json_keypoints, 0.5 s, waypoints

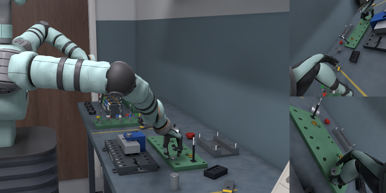R 575 -109 37, 0 0 -100, 97 26 0, 20, tips 13 17 105, 12 62 105, 5 36 62. L 426 323 155, 1 -1 -100, -97 25 -1, 79, tips 13 6 104, 20 -85 105, 6 -86 105. Base. Camera 157 -1240 500, 26 94 -20, 96 -27 -1
{"right": {"points": [575.9, -108.9, 156.8, 556.4, -114.5, 36.9, 594.6, -104.3, 36.8], "thumb": [12.6, 17.1, 104.8], "index": [12.4, 62.2, 105.2], "middle": [5.4, 36.2, 61.9]}, "left": {"points": [425.2, 323.4, 275.0, 377.8, 335.4, 154.7, 473.9, 310.2, 155.3], "thumb": [13.2, 6.5, 104.3], "index": [20.4, -85.3, 104.9], "middle": [5.5, -85.6, 105.3]}, "base": [0.0, 0.0, 0.000]}

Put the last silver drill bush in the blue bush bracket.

{"right": {"points": [575.6, -108.7, 149.7, 557.0, -114.1, 29.8, 593.5, -104.1, 29.7], "thumb": [12.6, 19.1, 104.8], "index": [12.4, 61.1, 105.1], "middle": [5.4, 36.3, 62.1]}, "left": {"points": [425.3, 323.5, 274.9, 377.7, 335.5, 154.6, 474.1, 310.2, 155.3], "thumb": [13.3, 6.4, 104.4], "index": [20.1, -85.9, 104.7], "middle": [5.5, -85.1, 105.2]}}
